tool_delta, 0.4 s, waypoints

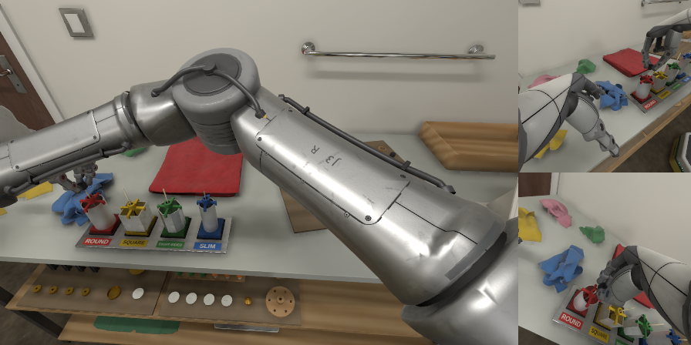R -405 373 403, -5 100 3, 5 -3 100, 9, tips 16 37 134, 26 61 135, 7 63 135, -11 46 60. L -620 390 354, 48 87 -15, -30 0 -96, 104, tips 9 10 133, 25 -112 135, 7 -113 135, -11 -113 131. Base. Head -15 40. Camera 536, 0 64 77, 100 0 0

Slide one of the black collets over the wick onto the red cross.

R500500510500500500491t499510497i499496498m500494497r500499501 L500500500 B500500500
